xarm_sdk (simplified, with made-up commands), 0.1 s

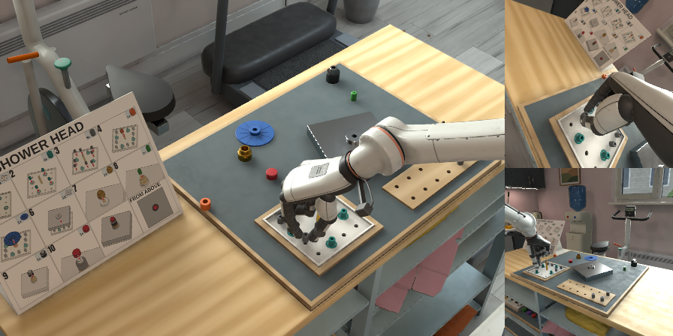R 517 223 913, 0 -1 -100, 86 50 -1, 1, tips 22 50 176, 23 81 178, 9 64 89, -15 60 80, -31 59 72. Base. Camera -118 938 2008, 54 -48 -69, -67 -75 0
arm.set_servo_cartesian([517.0, 223.2, 913.0, -179.7, 0.8, 120.3])
arm.set_gripper_position(5)
arm.move_thumb(21.7, 50.3, 176.3)
arm.move_index(22.6, 80.9, 178.4)
arm.move_middle(9.2, 64.0, 88.7)
arm.move_ring(-14.5, 60.4, 79.9)
arm.move_little(-31.2, 59.3, 72.4)
base.move(0.0, 0.0, 0.0)

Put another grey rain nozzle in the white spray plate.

arm.set_servo_cartesian([517.4, 222.8, 906.1, -179.6, 0.8, 120.3])
arm.set_gripper_position(0)
arm.move_thumb(22.3, 59.8, 172.8)
arm.move_index(24.0, 70.4, 174.8)
arm.move_middle(9.1, 64.0, 88.4)
arm.move_ring(-14.8, 60.1, 80.4)
arm.move_little(-30.6, 59.3, 72.3)
